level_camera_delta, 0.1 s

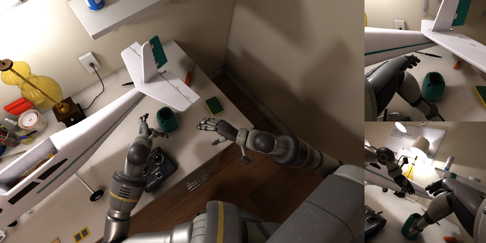R 42 720 256, -72 68 8, -57 -66 48, 81, tips 13 -10 103, 18 89 104, 3 90 105, -11 90 102, -24 88 86. L -158 768 323, 55 71 44, 67 -6 -74, 81, tips 13 29 91, 18 -108 92, 3 -108 93, -11 -109 89, -25 -104 71. Camera 974, -7 91 40, 100 7 0

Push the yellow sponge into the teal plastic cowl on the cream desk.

R494543520525493484500 L492517508501501500500t500500500i500500500m500500500r500500501l500500500
